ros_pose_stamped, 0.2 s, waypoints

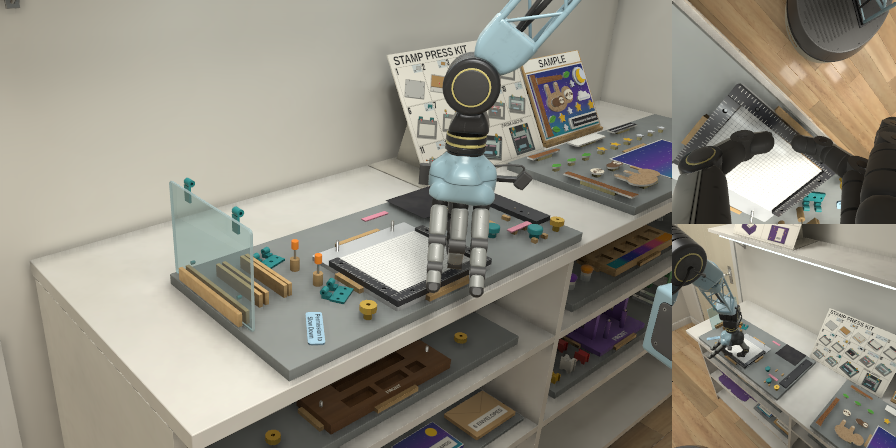R 554 225 911, -6 4 -100, -85 53 7, 20, tips 0 -24 160, 30 123 159, 0 19 160, -30 124 157. Base. Camera -283 802 1439, 83 -37 -43, -39 -92 3
pose: {position: {x: 0.5537, y: 0.2249, z: 0.9110}, orientation: {x: 0.485, y: -0.874, z: -0.031, w: 0.019}}
gripper: {position: 0.0198}
thumb: {thumb_x: 0.0000, thumb_y: -0.0241, thumb_z: 0.1597}
index: {index_x: 0.0303, index_y: 0.1228, index_z: 0.1587}
middle: {middle_x: 0.0000, middle_y: 0.0190, middle_z: 0.1602}
ring: {ring_x: -0.0303, ring_y: 0.1244, ring_z: 0.1573}
base: {forward: 0.0000, left: 0.0000, turn_left: 0.000}

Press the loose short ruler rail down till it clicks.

pose: {position: {x: 0.5654, y: 0.2171, z: 0.9109}, orientation: {x: 0.293, y: -0.955, z: -0.034, w: 0.012}}
gripper: {position: 0.0181}
thumb: {thumb_x: 0.0000, thumb_y: -0.0220, thumb_z: 0.1587}
index: {index_x: 0.0303, index_y: 0.1253, index_z: 0.1563}
middle: {middle_x: 0.0000, middle_y: 0.0188, middle_z: 0.1603}
ring: {ring_x: -0.0303, ring_y: 0.1237, ring_z: 0.1574}
